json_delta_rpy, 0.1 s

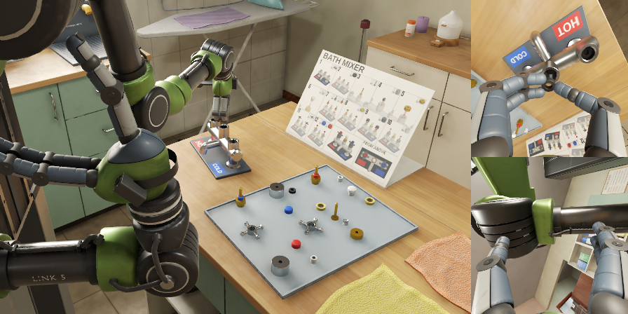R 76 -219 1464, -72 3 69, -69 2 -72, 126, tips 0 -75 146, 12 74 147, -12 74 147. L 329 636 993, -1 -1 -100, 29 96 -2, 11, tips 0 15 129, 12 -13 131, -12 -13 131. Base. Camera 220 -660 1666, 10 84 -53, 99 -11 0

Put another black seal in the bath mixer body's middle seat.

{"left": {"position": {"x": 0.8, "y": 0.9, "z": -7.4}, "rotation": {"roll": 0.5, "pitch": 0.0, "yaw": 0.0}, "grip": 0.00}}
